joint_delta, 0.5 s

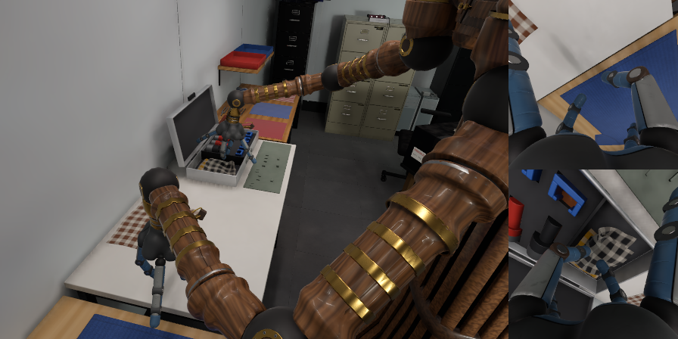R joints 67 65 -99 75 63 -66 -71, 720 -554 912, 17 -3 -99, 9 100 -1, 23, tips 0 -20 179, 144 0 160, 0 22 179, -146 0 157. L joints 50 53 -91 98 53 -94 59, 652 204 965, 0 0 -100, -98 -20 0, 50, tips 0 35 179, 146 0 157, 0 -34 179, -143 0 160. Torso joints 535. Base. Camera 363 699 1640, 14 -84 -53, -98 -20 6

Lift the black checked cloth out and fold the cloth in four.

R494501475515449492544499t500500500i503500497m500499500r501500501 L500500500500500500500501t500500500i499500500m500501500r496500496 B500500500
